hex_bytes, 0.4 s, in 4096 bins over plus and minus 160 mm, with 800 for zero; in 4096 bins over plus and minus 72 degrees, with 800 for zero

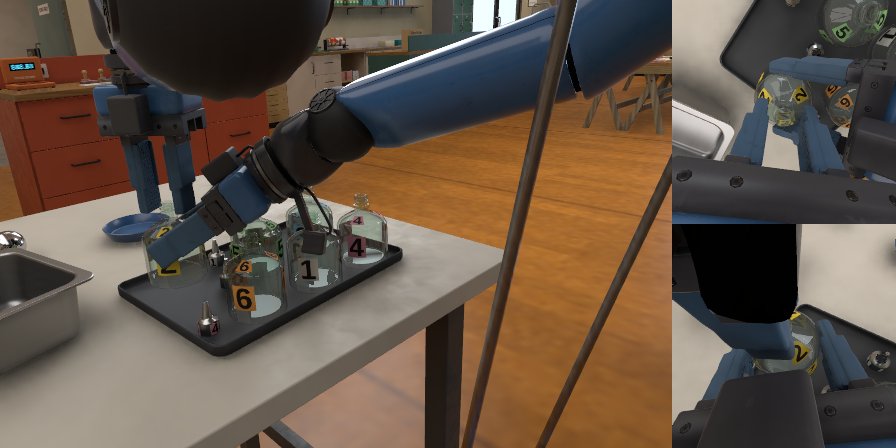R -188 200 528, -85 53 4, 4 0 100, 64. L -191 155 528, 0 100 0, 97 0 -24, 31. Base. Camera 282, -2 34 94, 100 5 0

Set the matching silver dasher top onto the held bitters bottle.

8008008008008008006C2AB68B660C834811B45AB0800800800
